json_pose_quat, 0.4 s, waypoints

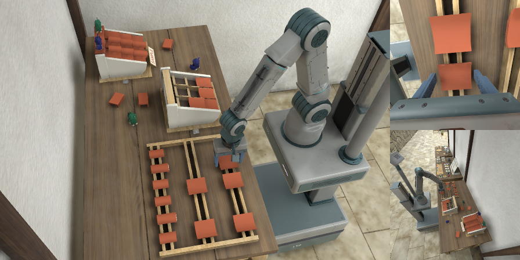R 395 92 34, -1 1 -100, 100 -5 -1, 80. Base. Camera 690 795 1169, -14 -60 -79, -97 23 1
{"arm": {"position": [0.395, 0.092, 0.034], "rotation": [0.004, -0.726, -0.688, 0.000], "gripper": 0.080}, "base": [0.000, 0.000, 0.000]}

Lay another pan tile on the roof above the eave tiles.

{"arm": {"position": [0.395, 0.092, 0.033], "gripper": 0.054}}
